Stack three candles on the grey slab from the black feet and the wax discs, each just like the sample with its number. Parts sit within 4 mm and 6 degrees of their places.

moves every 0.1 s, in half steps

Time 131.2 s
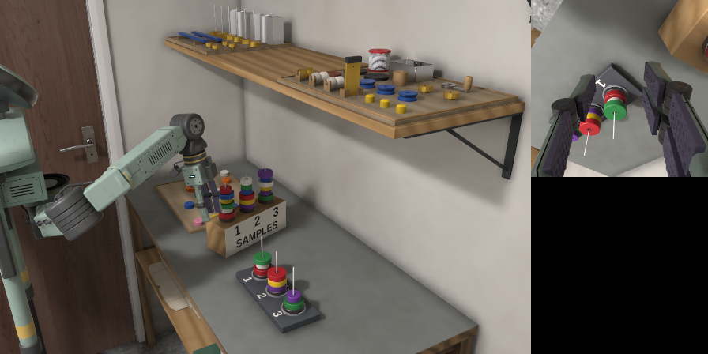C523 R458657563519598494531500595046e393625500

R413528598499502498500e522496516
R426534607500502497500e545502533
R444538612500502497500e558494551
R466544620500502497500
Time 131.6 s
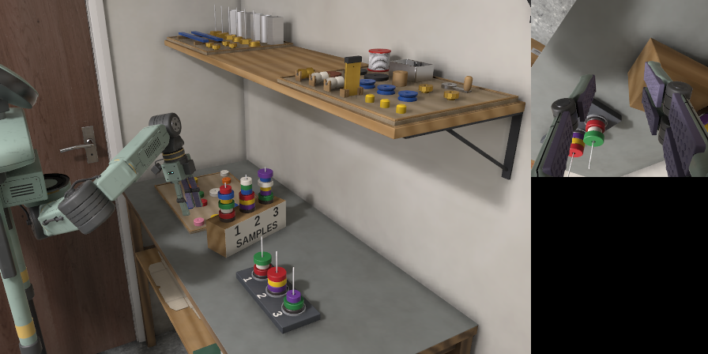C523 R443663585522597492533500594046e401623507

R486548621500502497500e581498586
R507552621500502497500e590518597
R526554618500502497500e582520603
R540556619e569514607
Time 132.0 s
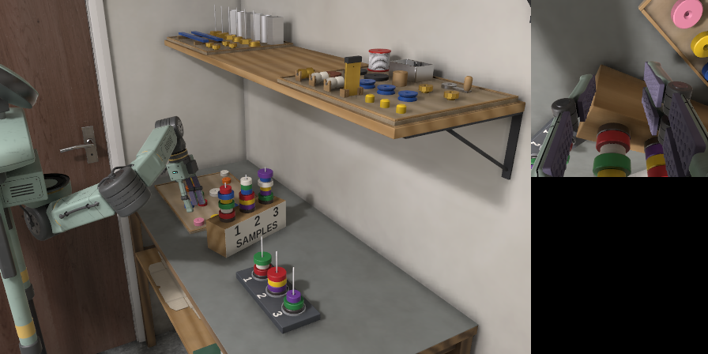C523 R444673610523597490535501594046e418624527

R548554610502502496500
R547550600
R542544585502500496500
R531532563
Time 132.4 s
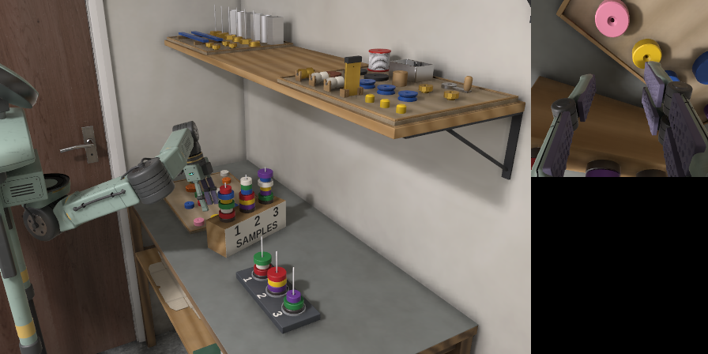C523 R453683630525596489536501593046e428627547

R520522541
R510510521
hold
hold
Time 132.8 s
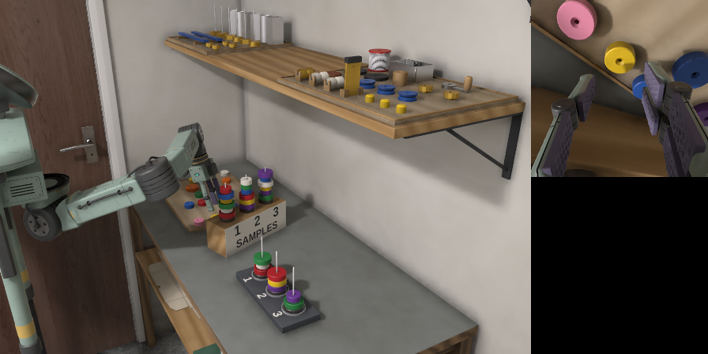C523 R455686636526596490536500593046e430628552

hold
R500520500
R503538500
R503548500
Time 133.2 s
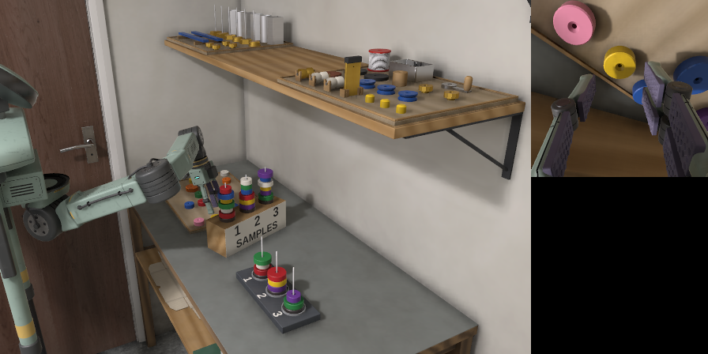C523 R456690636526596490536500593046e430630552

R500544500
R498530501
R500516500500500500460
R500506500500500500460
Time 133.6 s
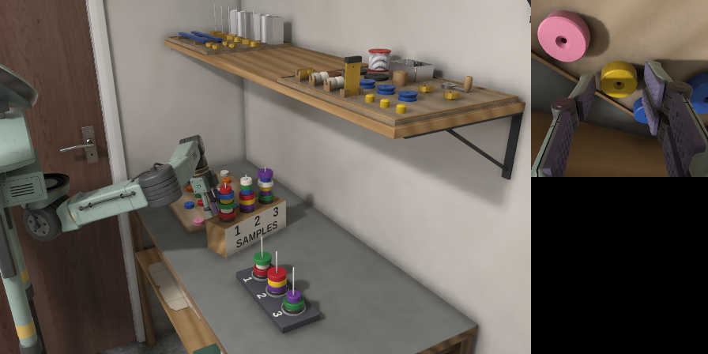C523 R456697636526596490536500593046e431633552

R500500500500500500460
R500498500500500500460
hold
hold
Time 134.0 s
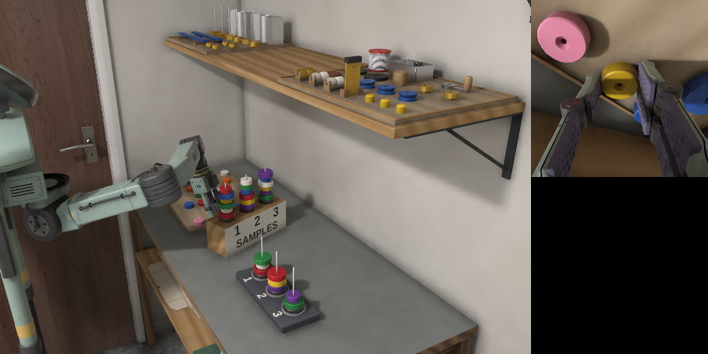C523 R456697636526596490536500593035e431633552

R500496500
R499480498
R496460493
R484438466
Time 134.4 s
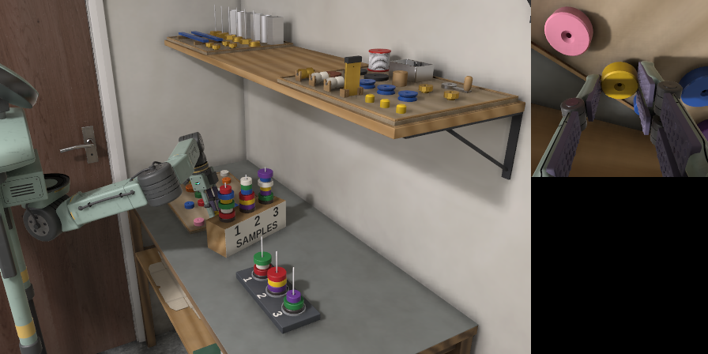C523 R455693635526596490536500593034e431631551

R472426437
R461426412
R455432396
R452438388
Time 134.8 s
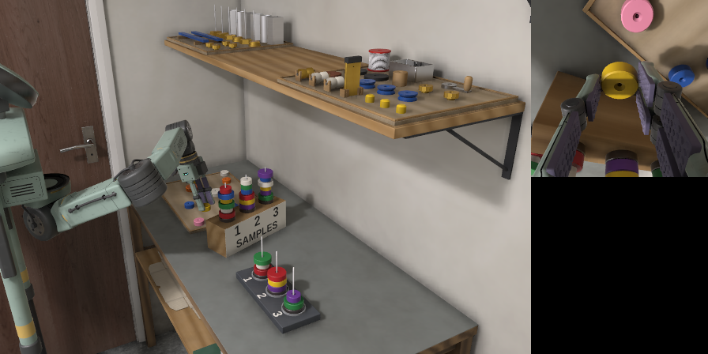C523 R448677619527596491535499594034e422623535

R457442387
R473446381
R494452378
R520460377
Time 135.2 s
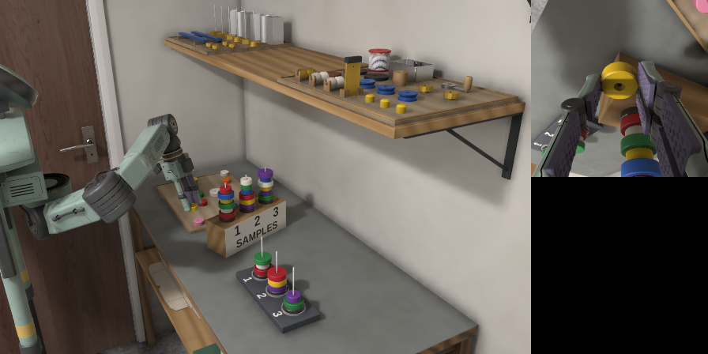C523 R442666595526596491535499594034e408623513

R539466378
R559472379
R573478386e453514456
R582486396e459496472
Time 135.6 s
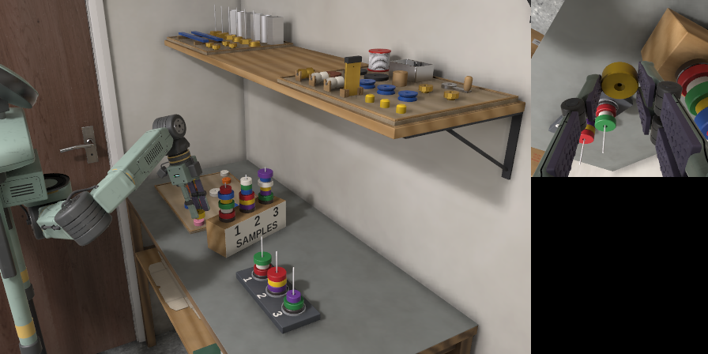C523 R453660570525596491535499594034e397629500

R590490400e476500484
R594492404e496512493
R598496406e510516499
R600496408499500498500e517510507
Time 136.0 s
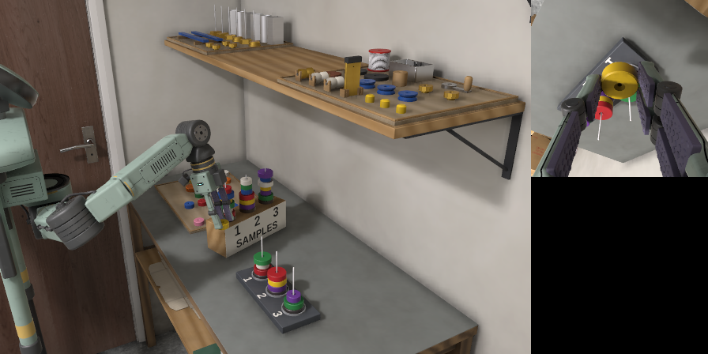C523 R472658550525596491536500593034e395630498

R603496408
R603496408
R603498408
R601500406
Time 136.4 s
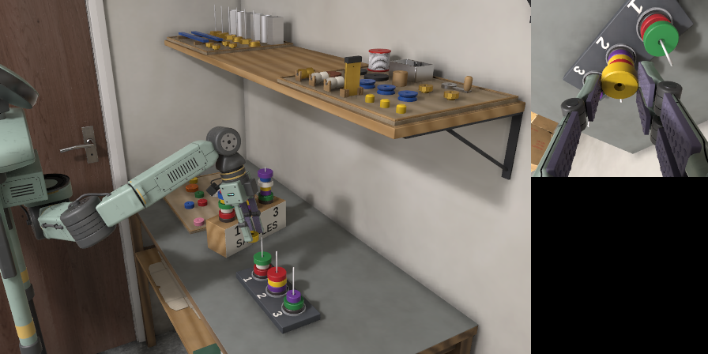C523 R493657531525597491535499594034e401631502

R598504409
R589510420
R576514431
R554516450
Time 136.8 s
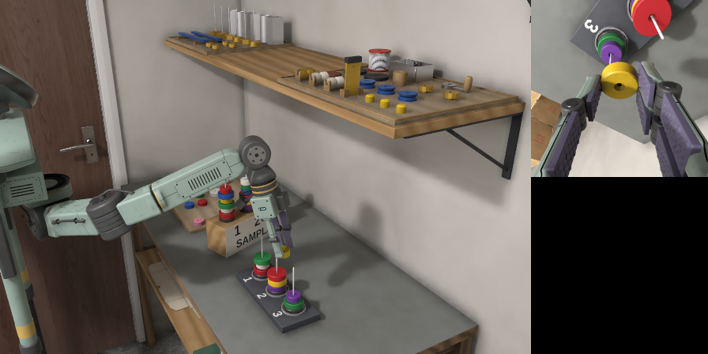C523 R511658514525597491535499594034e412632513

R536514468
R518508484
R508504493
hold
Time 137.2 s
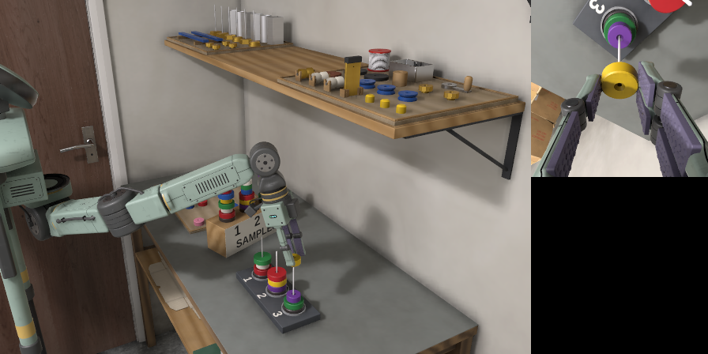C523 R516660510526596490535500593034e415633516

hold
R500508500
R500518497
R500522497
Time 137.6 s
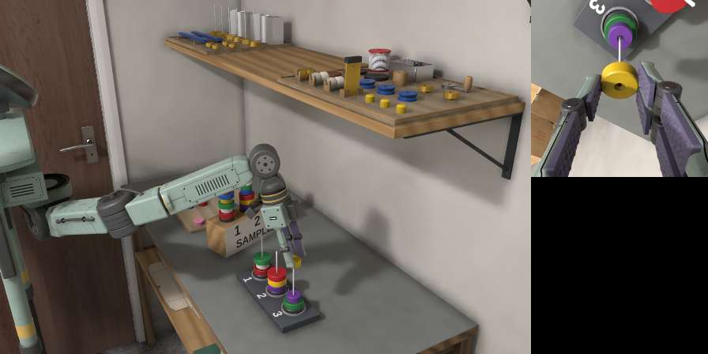C523 R516662509526596490536500593034e415634515

R500524500
R498536501
R500552500
R502564499
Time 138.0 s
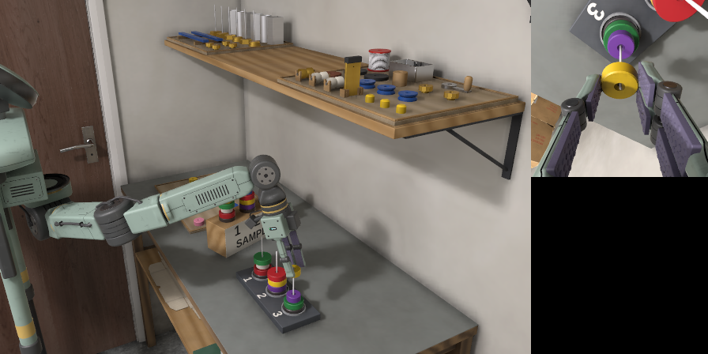C523 R516669509526596490536500593034e414638512

R500564500
R500556500
R500544500
R500526500
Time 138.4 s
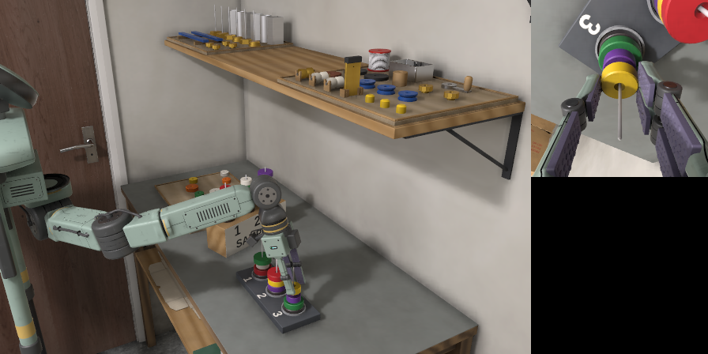C523 R516681509526596490535500593034e413644508

R499512498500500500510
hold
R500500500
hold
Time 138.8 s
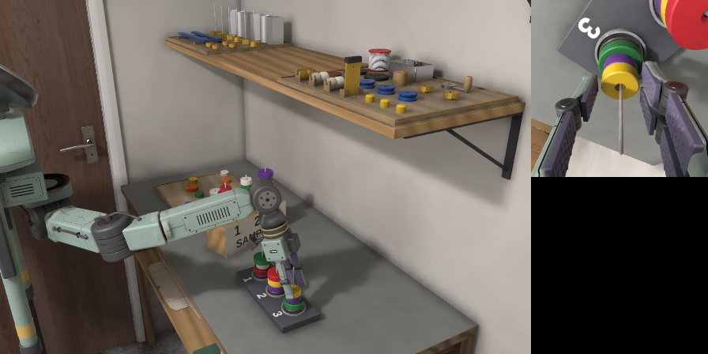C523 R516683509526596490536500593045e412645508

hold
hold
R500478500
R500452500
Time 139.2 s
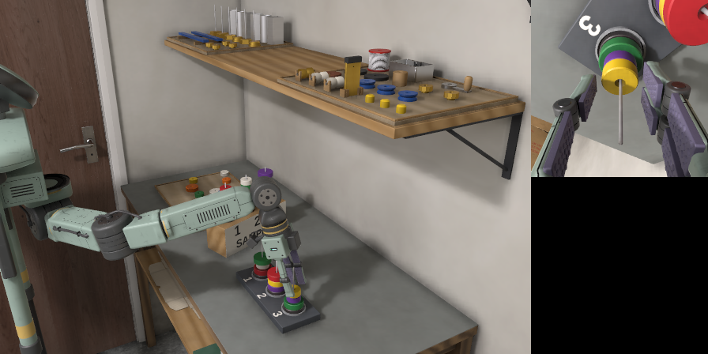C523 R516680509526596490535500594045e412644508

R497414503
R492390507501502502500
R471384528501504502500
R447398552500504503500
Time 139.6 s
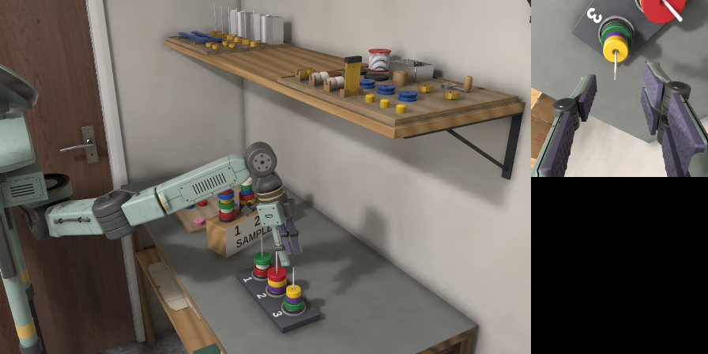C523 R512658513525596490537500593045e413633514

R423438573500506503500
R406474587501506504500e452488454
R399502591502506506500
R397510595502506506500
